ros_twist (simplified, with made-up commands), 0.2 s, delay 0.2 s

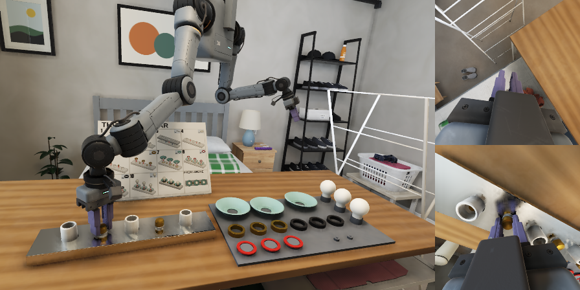R 77 -723 51, -1 0 -100, 16 99 0, 24. L 437 301 271, 48 13 -87, -4 -98 -17, 14. Base. Camera 559 -1138 446, -37 90 -26, 92 40 8

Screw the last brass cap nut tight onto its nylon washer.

right_twist: {linear: {x: 0.000, y: 0.001, z: -0.001}, angular: {x: 0.02, y: 0.01, z: -1.96}}
right_gripper: {position: 0.020}
left_twist: {linear: {x: 0.000, y: 0.000, z: 0.000}, angular: {x: 0.00, y: 0.00, z: 0.00}}
left_gripper: {position: 0.014}
cmd_vel: {linear: {x: 0.000, y: 0.000}, angular: {z: 0.00}}
